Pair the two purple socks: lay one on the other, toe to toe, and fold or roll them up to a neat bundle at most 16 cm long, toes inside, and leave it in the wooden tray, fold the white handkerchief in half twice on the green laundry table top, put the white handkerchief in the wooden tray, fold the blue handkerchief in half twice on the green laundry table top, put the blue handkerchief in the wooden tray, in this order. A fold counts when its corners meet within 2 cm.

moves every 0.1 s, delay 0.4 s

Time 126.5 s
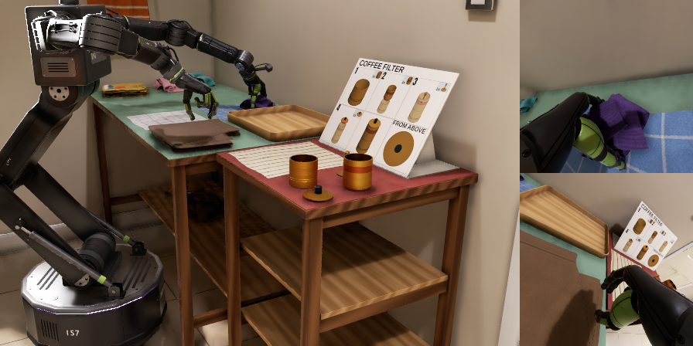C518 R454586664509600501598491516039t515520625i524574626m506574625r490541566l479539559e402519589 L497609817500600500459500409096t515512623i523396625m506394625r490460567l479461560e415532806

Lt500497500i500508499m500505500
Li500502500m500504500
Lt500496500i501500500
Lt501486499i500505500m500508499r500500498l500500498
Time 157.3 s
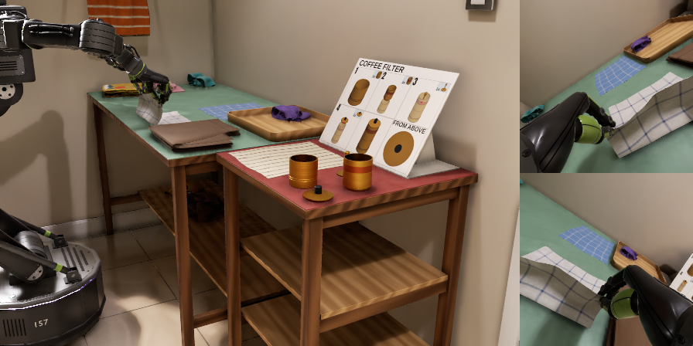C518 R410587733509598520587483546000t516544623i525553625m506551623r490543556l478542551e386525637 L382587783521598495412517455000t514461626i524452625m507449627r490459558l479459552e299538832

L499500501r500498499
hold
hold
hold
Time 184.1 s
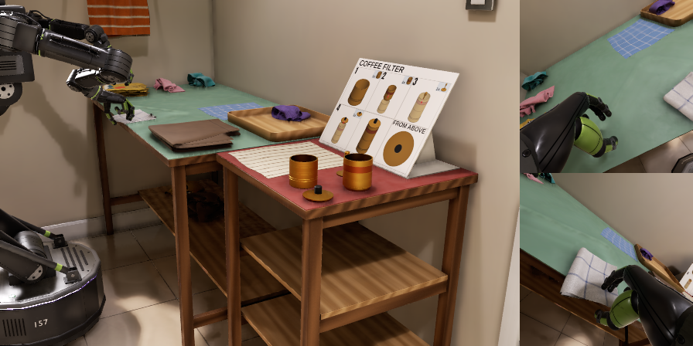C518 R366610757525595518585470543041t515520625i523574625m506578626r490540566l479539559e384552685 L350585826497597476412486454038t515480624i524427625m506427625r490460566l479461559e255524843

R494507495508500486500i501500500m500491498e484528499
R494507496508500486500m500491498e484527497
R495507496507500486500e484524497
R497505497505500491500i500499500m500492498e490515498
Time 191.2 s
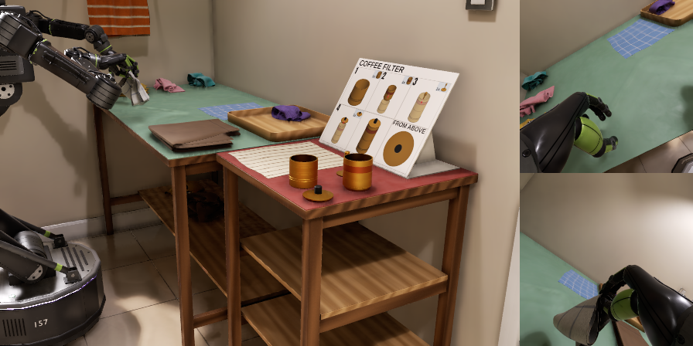C518 R380569759560574531566433534000t515543622i523557625m505556624r490544556l478542551e376569674 L350585825497597476412486454038t515480624i524427625m506427625r490460566l479461559e255524843

hold
hold
hold
hold
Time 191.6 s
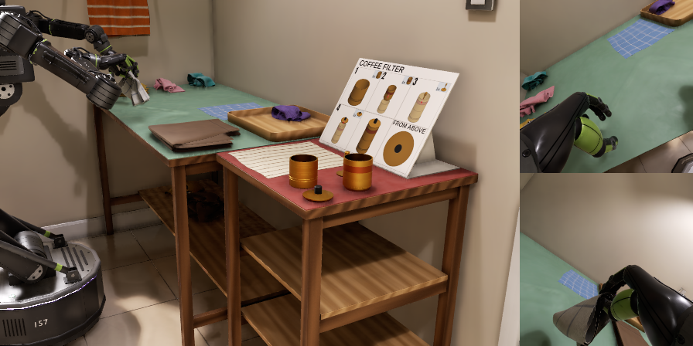C518 R380569759560574531566433534000t515543622i523557625m505556624r490544556l478542551e376569674 L350585826497597476412486454038t515480624i524427625m506427625r490460566l479461559e255524843

hold
hold
hold
hold
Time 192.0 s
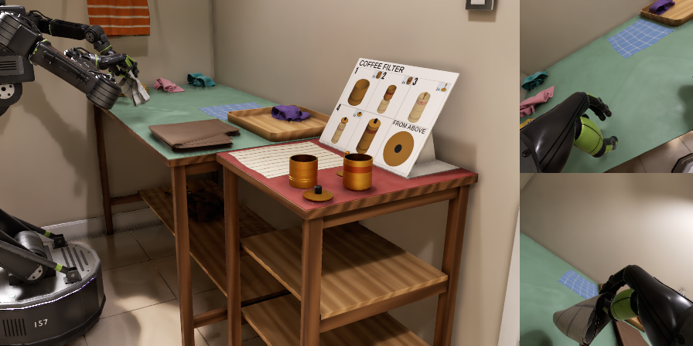C518 R380569759560574531566433534000t515543622i523557625m505556624r490544556l478542551e376569674 L350585825497597476412486454038t515480624i524427625m506427625r490460566l479461559e255524843

hold
hold
hold
hold
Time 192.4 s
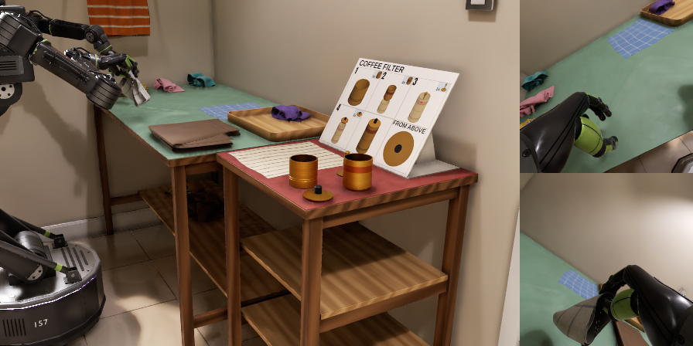C518 R380569759560574531566433534000t515543622i523557625m505556624r490544556l478542551e376569674 L350585825497597476412486454038t515480624i524427625m506427625r490460566l479461559e255524843

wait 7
R520498491 L509500492
R541498483 L519501485
R550498479500501500500 L524501482501500501500
R549497479e508481462 L524501482
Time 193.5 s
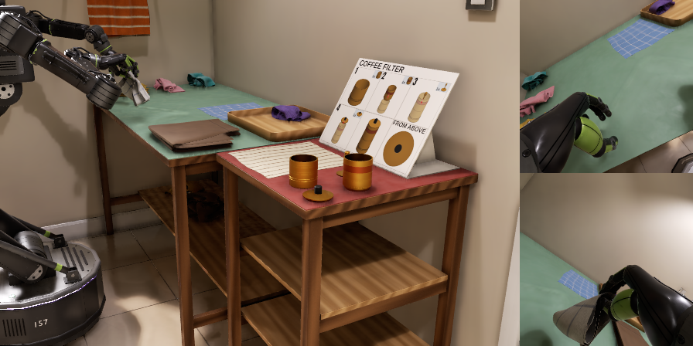C518 R380569759560574531566433534000t515543622i523557625m505556624r490544556l478542551e376569674 L350585825497597476412486454038t515480624i524427625m506427625r490460566l479461559e255524843

R548497481e507479465 L523501483501500500500
R547497481e503482467 L522501484502500500500
R546497481501501500500e501484471 L522501483
R547496480 L522501483
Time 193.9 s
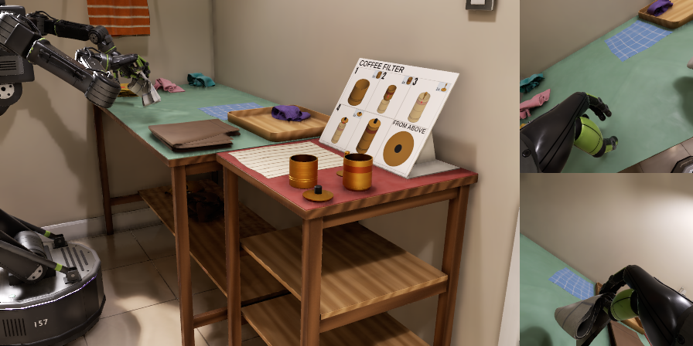C518 R397568753560574530566433534000t515543622i523557625m505556624r490544556l478541551e380563657 L358586820496597476412485455038t515480624i524427625m506427625r490460566l479461559e266525843

R547497480500501500500 L522501483501500500500
R548497481 L522501483
R547497481 L522501483501500500500e528500491
R546497481 L522502484e530498489
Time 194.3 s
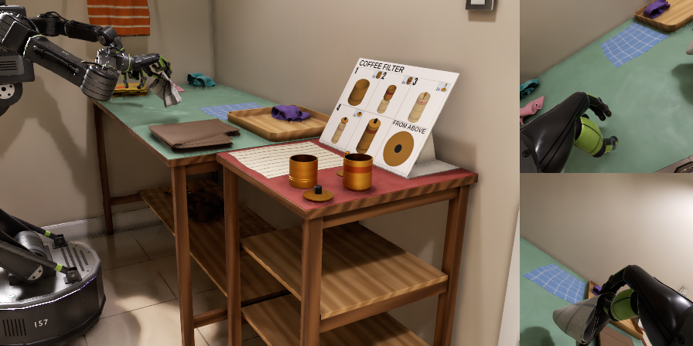C518 R418568745560574530567433533000t515542622i523557625m505556624r490544556l478541551e381555644 L368587813496597478412486454038t515480624i524427625m506427625r490460566l479461559e279526842

R548496481500501499500 L523501483501500500500
R547497481e503490498 L522501483
R547497481501501500500e504490500 L522501484501500500500
R547497481e505492504 L521502484502500500500
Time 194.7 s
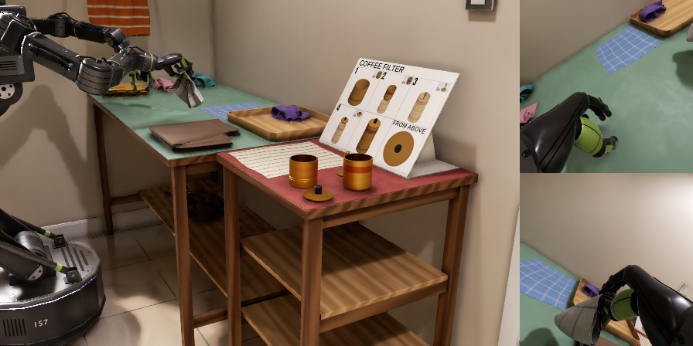C518 R437567737560575529567434533000t515542622i523557625m505556624r490544556l478541551e380551639 L377588807495598479412486454038t515480624i524427625m506427625r490460566l479461559e288526839

R546497482500501499500e506493508 L521502484
R543497484 L520501485501500500500
R526498490 L512500490
hold
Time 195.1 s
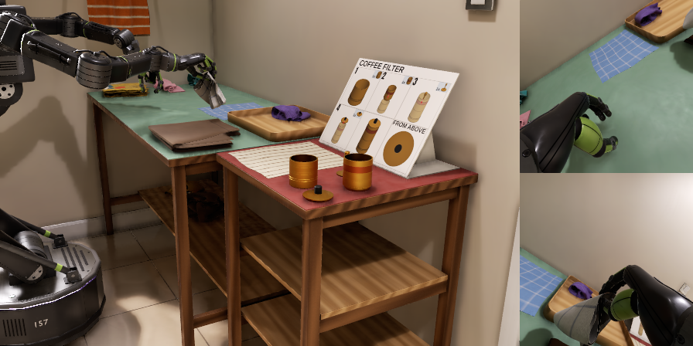C518 R461566728560575528568433531000t515542622i523557625m505556624r490544556l478541551e382546637 L388590799495598480412486454038t515480624i524427625m506427625r490460566l479461559e302527832

R498498501t503519492
hold
L499499501
Rm500490495
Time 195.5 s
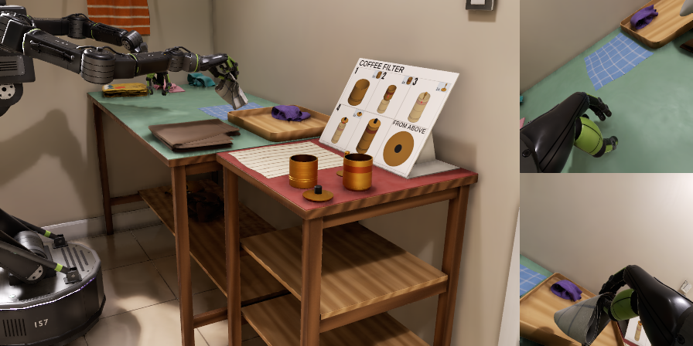C518 R476566722561574528568433531000t515542622i523556625m505556624r490544556l478541551e383544640 L396590793494598482412486454038t515480624i524427625m506427625r490460566l479461559e309527828

R499500502
R498500502
hold
R498499501
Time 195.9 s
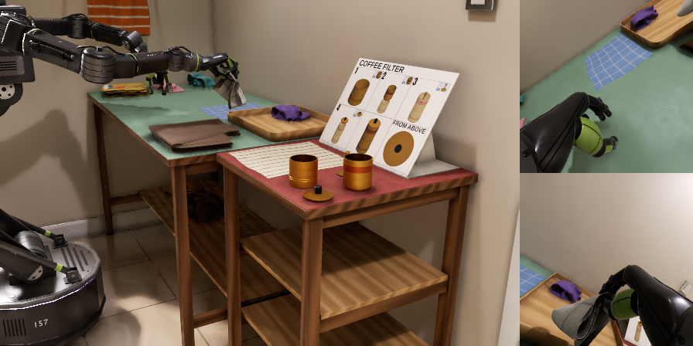C518 R476565722561574528567433531000t515543622i523557625m505556624r490544556l478541551e383544640 L395590794494598482412486454038t515480624i524427625m506427625r490460566l479461559e308527828

hold
hold
hold
hold
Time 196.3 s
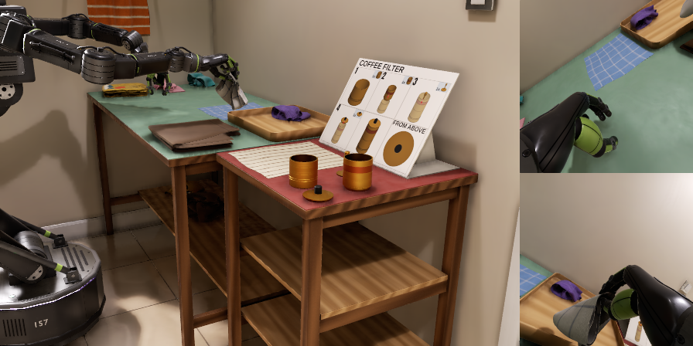C518 R476566722561574528567433531000t515543622i523557625m506556624r490544556l478541551e384544640 L395590794494598482412486454038t515480624i524427625m506427625r490460566l479461559e308527828

hold
hold
B503500500
B511501500
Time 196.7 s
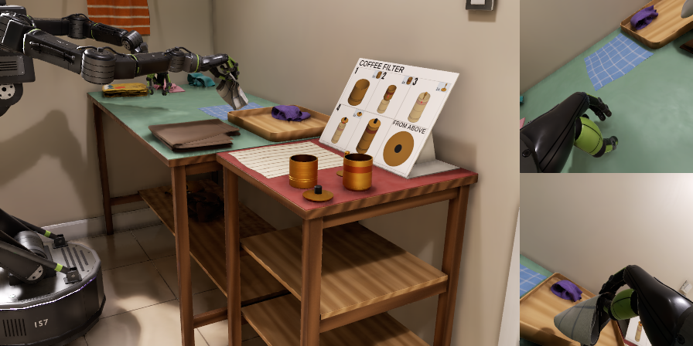C518 R476566722561574528567433531000t515543622i523557625m506556624r490544556l478541551e384544640 L395590794494598482412486454038t515480624i524427625m506427625r490460566l479461559e308527828

B521502500
B532503499
B541504499
B547505499
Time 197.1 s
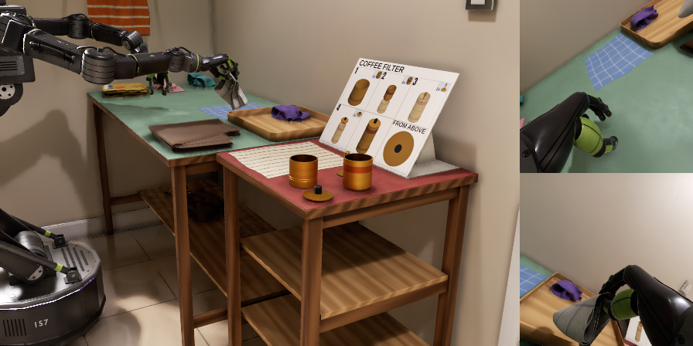C518 R476565723561574528567433531000t515543622i523557625m506556624r490544556l478541551e385544641 L396590794495598482412487454038t515480624i524427625m506427625r490460566l479461559e310527829

B549505500
B549505499
R496496499500500500500 B546505499
B540504499
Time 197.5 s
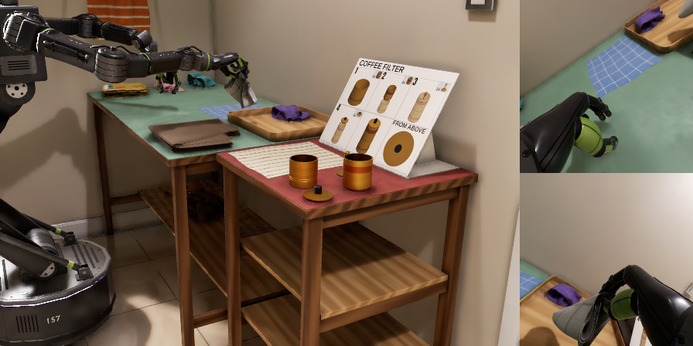C518 R489566730561574528567433531000t515543622i523557625m506556624r490544556l478541551e399544651 L409590802494598482412486454038t515480624i524427625m506427625r490460566l479461559e325527838

B532503500
B522502500
B510501500
hold
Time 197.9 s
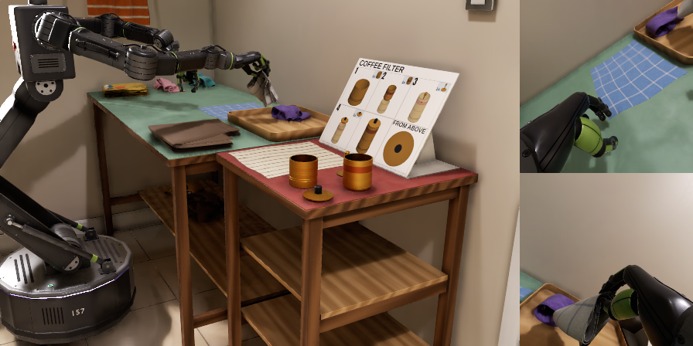C518 R505566741561574527568433531000t515543622i523557625m506556624r490544556l478541551e412544659 L425591812494598481412486454038t515480624i524427625m506427625r490460566l479461559e338527847

hold
hold
hold
R502501502
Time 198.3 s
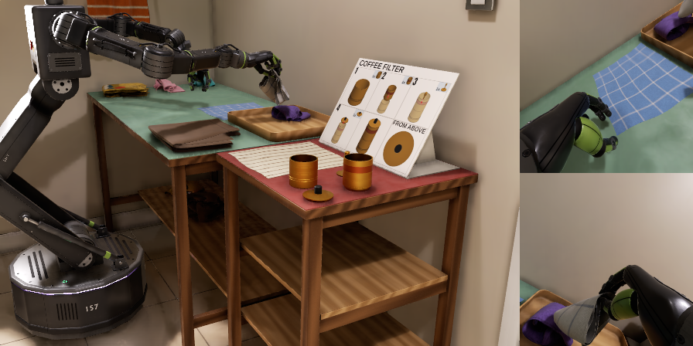C518 R514566746561575527568433531000t515543622i523557625m506556624r490544556l478541551e421544663 L434591818494598481412486454038t515480624i524427625m506427625r490460566l479461559e346527852

hold
hold
hold
hold
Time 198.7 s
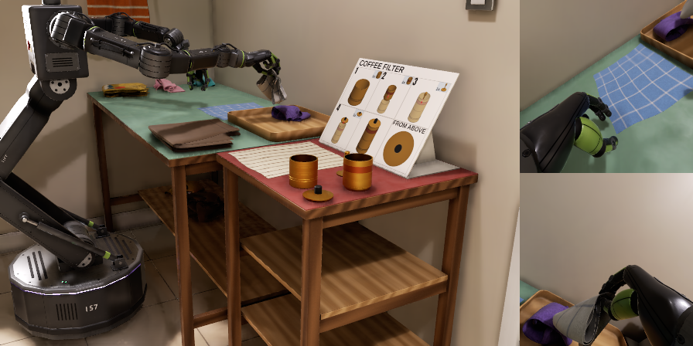C518 R513565746561574528568433531000t515543622i523557625m506556624r490544556l478542551e421544664 L433590817494598482412487454038t515480624i524427625m506427625r490460566l479461559e346527852

hold
hold
hold
hold
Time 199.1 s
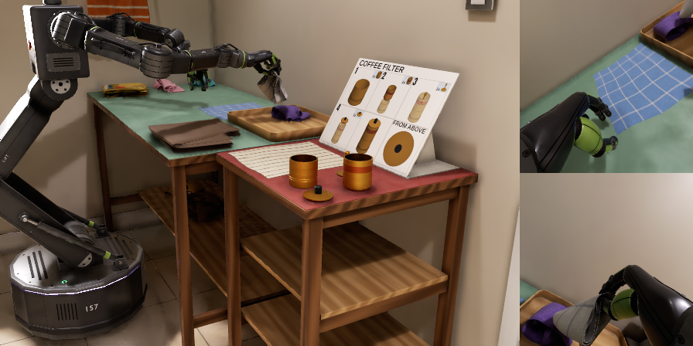C518 R513566746561574528568433531000t515543622i523557625m506556624r490544556l478541551e421544664 L433590817494598482412486454038t515480624i524427625m506427625r490460566l479461559e346527852

hold
hold
hold
hold
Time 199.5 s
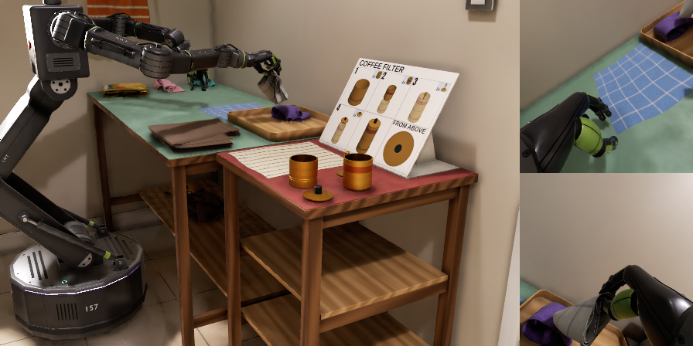C518 R513566746561574528568433531000t515543622i523557625m506556624r490544556l478541551e421544664 L433590817494598482412486454038t515480624i524427625m506427625r490460566l479461559e346527852

R495510506
R492521511
R491526510
R492525506501500499500
R492526502
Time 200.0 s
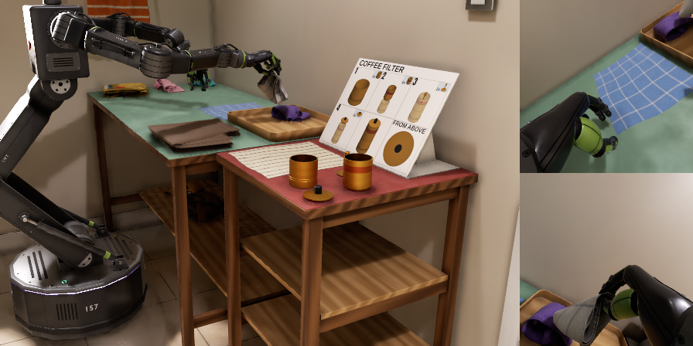C518 R513566746561574527568433530000t515543622i523557625m506556624r490544556l478541551e421544664 L433590817494598482412486454038t515480624i524427625m506427625r490460566l479461559e346527852

R492525497500500500500
R490524493499500502500e495507496
R487525491498500505500
R486523488496500507500
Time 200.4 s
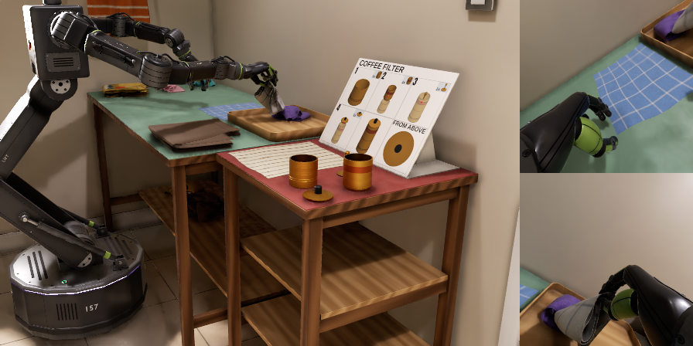C518 R510578750561574528567433530000t515543622i523557625m506556624r490544556l478542551e419552667 L433590817494598482412486454038t515480624i524427625m506427625r490460566l479461559e346527852

R486521487496500508500
R486520487496500509500
R487518488495500510500
R489514489495500509500
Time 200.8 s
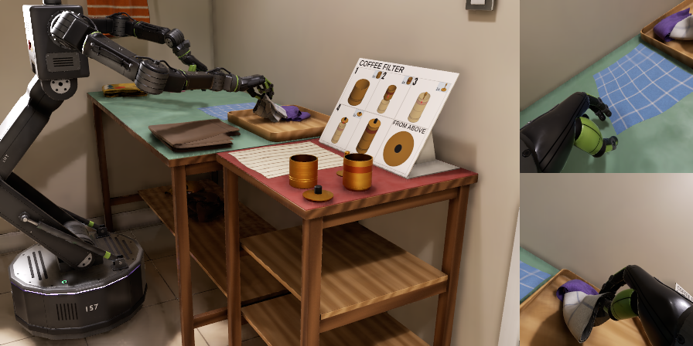C518 R505591746556579526572438532000t515543622i523557625m506556624r490544556l478542551e416556664 L433590817494598482412486454038t515480624i524427625m506427625r490460566l479461559e346527852

R490512489496500509500
R490512489496500510500
R491511489496500509500
R494506494497500505500
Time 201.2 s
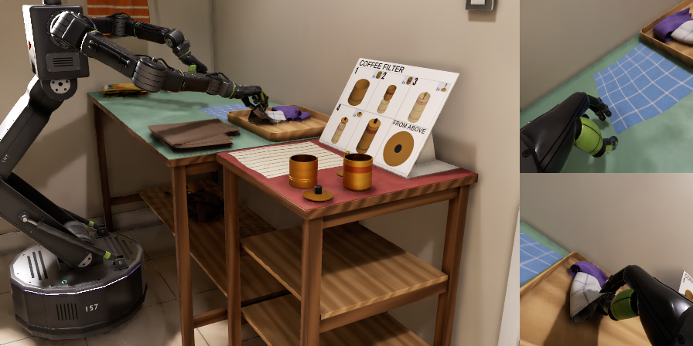C518 R499599740545587520579451536000t515543622i523557625m506556624r490544556l478541551e416553660 L433590817494598482412486454038t515480624i524427625m506427625r490460566l479461559e346527852

R497501498499500502500
hold
hold
hold
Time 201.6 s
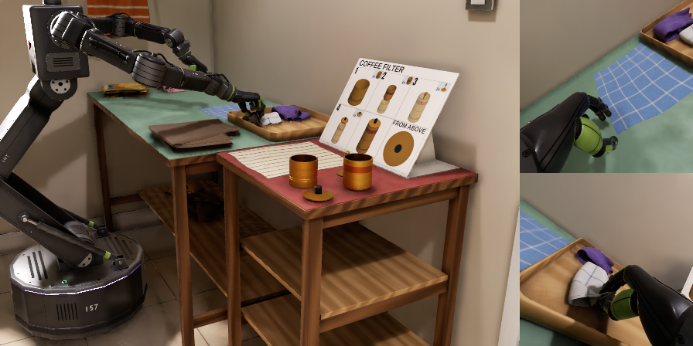C518 R496605736535592516584462538000t515542623i523557625m506556624r490544556l478542551e416550658 L433590817494598482412486454038t515480624i524427625m506427625r490460566l479461559e346527852

hold
R499498500
hold
hold
R499498501
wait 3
R504485500502500494500
R510472501505500488500
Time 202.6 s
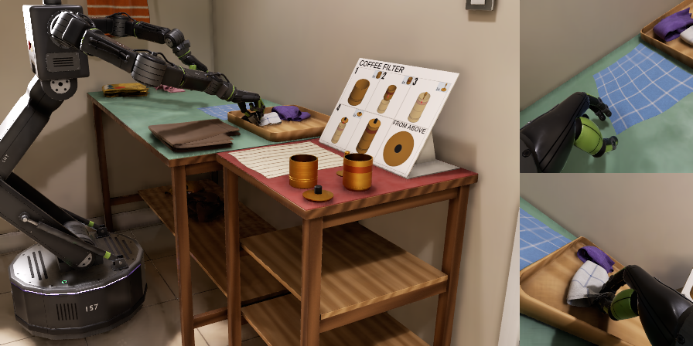C518 R496604736534593516585463538000t515542623i523557625m506556624r490544556l478542551e416549658 L433590817494598482412486454038t515480624i524427625m506427625r490460566l479461559e346527852

R512468502506500486500
R513469503507500486500e497506499
R516470504507500485500e498509503
R518473505507500485500e498514508
R521475506507500485500
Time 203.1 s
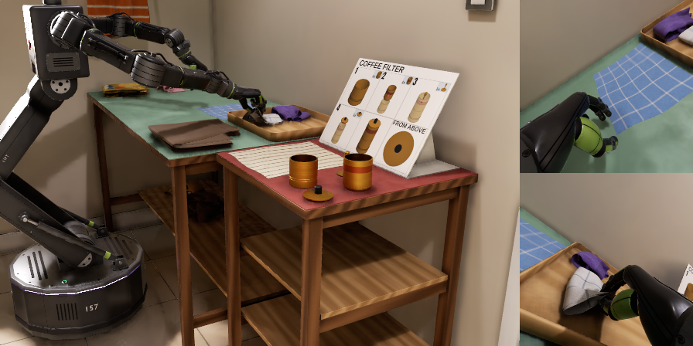C518 R499598736542589519581454536000t515543623i523557625m506556624r490544556l478542551e415550657 L433590817494598482412486454038t515480624i524427625m506427625r490460566l479461559e346527852

R523476506507500485500
R523477507507500485500
R521480506506501486500
R512488503503501491500
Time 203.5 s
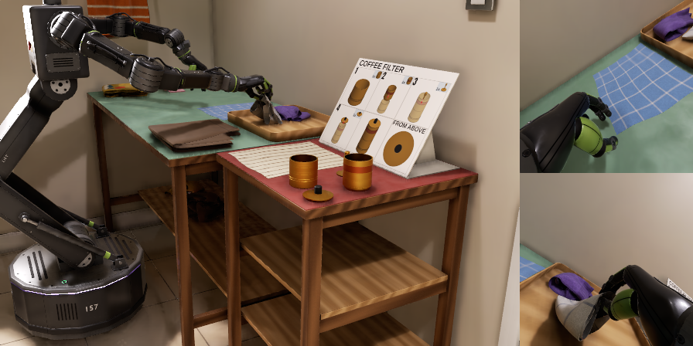C518 R508584738562574528567432530000t515543623i523557625m506556624r490544556l478542551e414556659 L433590817494598482412486454038t515480624i524427625m506427625r490460566l479461559e346527852

R503495501
hold
hold
hold
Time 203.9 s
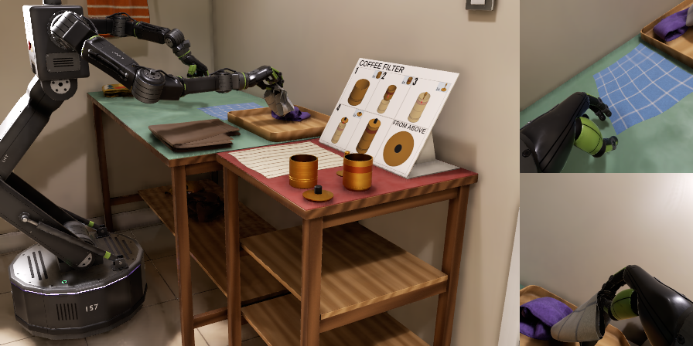C518 R517576741574559534553419524000t515543622i523557625m506556624r490544556l478542551e413564667 L433590817494598482412486454038t515480624i524427625m506427625r490460566l479461559e346527852

hold
hold
hold
hold
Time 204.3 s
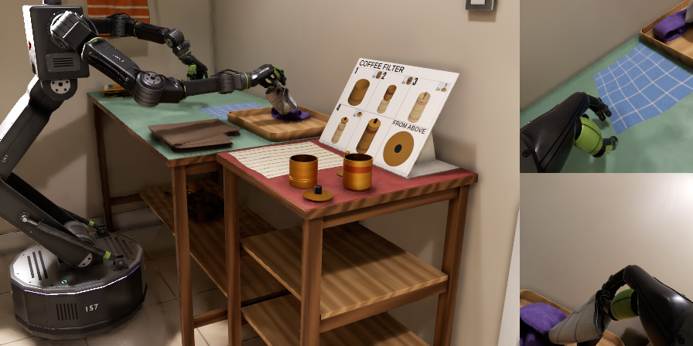C518 R518575741576556534551417523000t515543622i523557625m506556624r490544556l478542551e412566669 L433590817494598482412486454038t515480624i524427625m506427625r490460566l479461559e346527852

hold
R498506505498500505500
R497514508496500510500
R491514503495500510500
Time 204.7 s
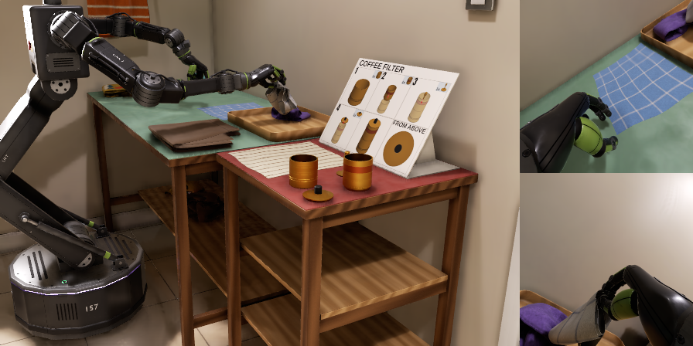C518 R518575741576556534551417523000t515543622i523557625m506556624r490544556l478542551e412566669 L433590817494598482412486454038t515480624i524427625m506427625r490460566l479461559e346527852

R484513498496500509500
R479510494497500507500
R477509491497500506500e498487481
R477511489496500507500e498485480
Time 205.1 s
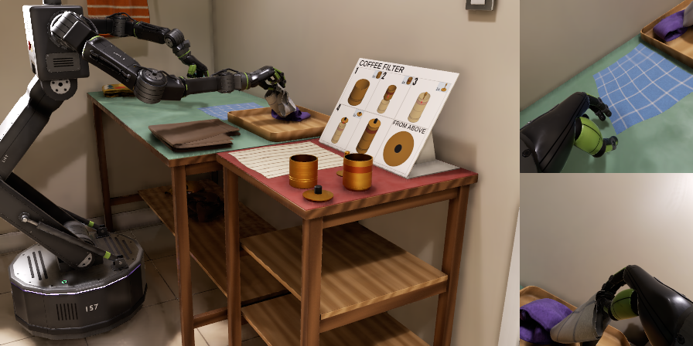C518 R518579743570564532558423526000t515543622i523557625m506556624r490544556l478542551e415560668 L433590817494598482412486454038t515480624i524427625m506427625r490460566l479461559e346527852

R479512488496500508500e498488483
R481515487496499509500
R485515486496499510500
R488516487496500510500
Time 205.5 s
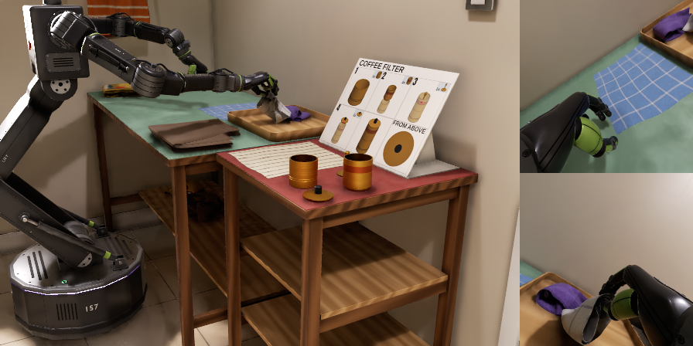C518 R510584740564571528565430529000t515543623i523556625m506556624r490544556l478542551e414557661 L433590817494598482412486454038t515480624i524427625m506427625r490460566l479461559e346527852

R491517487495500510500
R494517487495500510500
R497516487496500509500
R498516488496500509500
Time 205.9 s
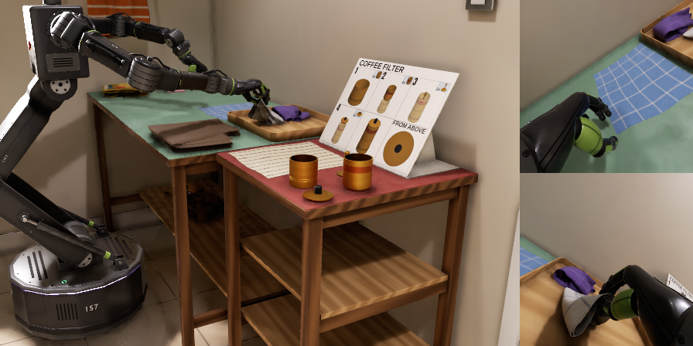C518 R501592733552582524575443533000t515542623i523556625m506556624r490544556l478542551e413551653 L433590817494598482412486454038t515480624i524427625m506427625r490460566l479461559e346527852

R499514488496500508500
R499507493498500505500
R499502498
hold
